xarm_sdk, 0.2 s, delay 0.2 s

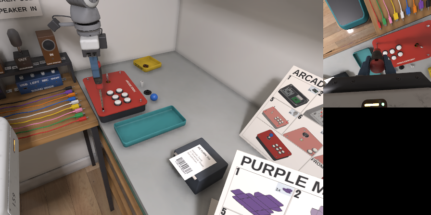R 427 252 223, 1 0 -100, 25 97 0, 31. Base. Camera 319 -346 554, 40 66 -63, 88 -48 6
arm.set_servo_cartesian([426.6, 252.1, 223.4, 179.7, 0.7, 165.8])
arm.set_gripper_position(240)
base.move(0.0, 0.0, 0.0)

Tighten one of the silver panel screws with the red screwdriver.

arm.set_servo_cartesian([426.9, 253.2, 222.2, 179.3, -0.2, 112.0])
arm.set_gripper_position(167)
base.move(-0.2, 0.0, 0.0)
